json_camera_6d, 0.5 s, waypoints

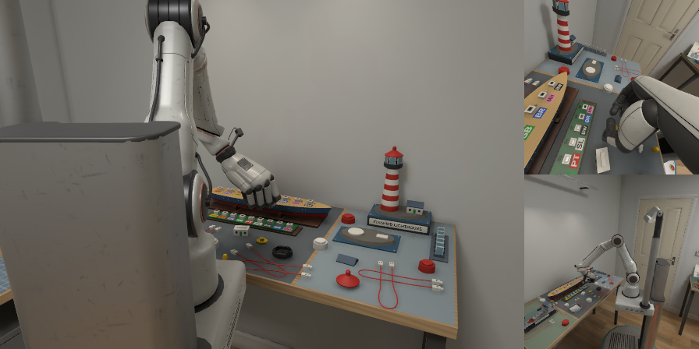R 2 103 1152, 18 85 50, 79 18 -59, 0, tips 25 51 153, 26 81 155, 9 62 104, -14 57 93, -30 55 83. Base. Camera 534, -2 -96 -29
{"arm": {"position": [0.002, 0.103, 1.152], "rotation": [0.592, -0.499, 0.633, 0.786, 0.182, -0.591], "gripper": 0.000, "thumb": [0.025, 0.051, 0.153], "index": [0.026, 0.081, 0.155], "middle": [0.009, 0.062, 0.104], "ring": [-0.014, 0.057, 0.093], "little": [-0.030, 0.055, 0.083]}, "base": [0.000, 0.000, 0.000]}

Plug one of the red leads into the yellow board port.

{"arm": {"position": [0.003, 0.108, 1.153], "rotation": [0.597, -0.504, 0.624, 0.778, 0.178, -0.602], "gripper": 0.003, "thumb": [0.024, 0.049, 0.155], "index": [0.025, 0.085, 0.157], "middle": [0.009, 0.062, 0.106], "ring": [-0.014, 0.057, 0.094], "little": [-0.030, 0.055, 0.085]}, "base": [0.000, 0.000, 0.000]}
